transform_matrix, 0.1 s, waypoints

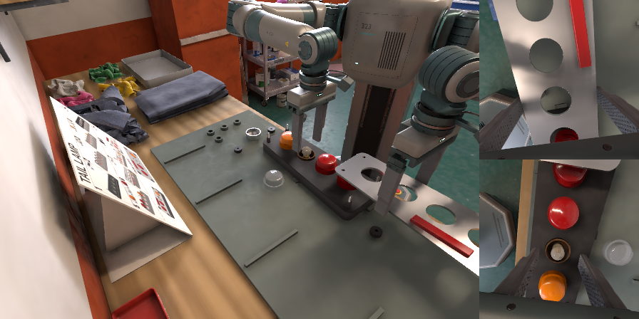R 617 -3 90, 0 0 -100, 96 -27 1, 68. L 695 263 106, 0 0 -100, 95 -31 0, 122. Base. Camera 1211 284 546, -58 -53 -62, -64 77 -7
right matrix: 0.270 0.963 0.005 0.617 0.963 -0.270 -0.002 -0.003 -0.001 0.005 -1.000 0.090; gripper: 0.068
left matrix: 0.311 0.950 0.001 0.695 0.950 -0.311 -0.001 0.263 -0.001 0.001 -1.000 0.106; gripper: 0.122
base: 0.000 0.000 0.000

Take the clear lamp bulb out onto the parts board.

right matrix: 0.267 0.964 0.000 0.614 0.964 -0.267 -0.005 -0.003 -0.005 0.002 -1.000 0.068
left matrix: 0.302 0.953 0.000 0.695 0.953 -0.302 0.004 0.263 0.004 -0.001 -1.000 0.106; gripper: 0.112
